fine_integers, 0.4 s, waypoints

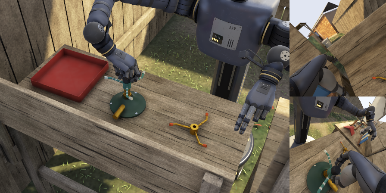R 530 -213 152, 0 -1 -100, -37 93 -1, 35, tips 15 22 125, 24 72 125, 7 72 125, -10 40 65, -21 39 58. L 529 248 202, 31 -3 -95, -95 -6 -30, 96, tips 15 12 123, 23 -106 124, 6 -106 125, -10 -40 66, -21 -39 60. Camera 1260 359 980, -59 -39 -71, -56 83 1
53010,-21277,15210,5988,-30815,169,3474,1524,2184,12465,2381,7156,12550,682,7160,12530,-1003,4040,6491,-2140,3884,5834,52915,24821,20236,-21248,20104,-3608,9600,1512,1230,12299,2324,-10554,12429,591,-10619,12530,-999,-3991,6601,-2131,-3856,6004

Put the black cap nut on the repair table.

52940,-21191,15277,-7121,-30615,92,3433,1517,2224,12465,2376,7141,12548,685,7119,12526,-1004,4036,6559,-2056,3876,5938,52906,24835,20235,-21268,20074,-3606,9600,1501,1195,12310,2259,-10567,12423,547,-10621,12530,-1024,-3993,6627,-2044,-3844,6138
